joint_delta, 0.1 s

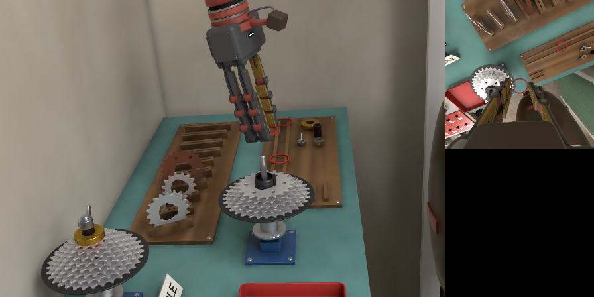R joints 8 -11 62 82 1 58 18, 467 -55 177, -19 5 -98, -45 -89 5, 40. Torso joints 255. Base. Camera 445 867 577, 9 -90 -43, -99 -4 -12

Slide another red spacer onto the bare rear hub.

R447505482495507532458494
